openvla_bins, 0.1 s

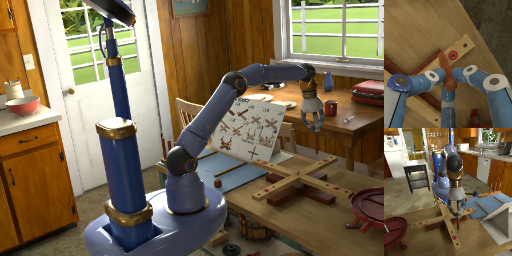R 516 2 1731, 27 88 40, 83 -1 -56, 10, tips 0 -12 146, 12 7 146, -11 7 146. Base. Camera 1617, -11 -94 -31

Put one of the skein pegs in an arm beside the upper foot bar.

135 132 128 128 129 128 15 128 128 128 128 128 128 128 128 128 128 128 128
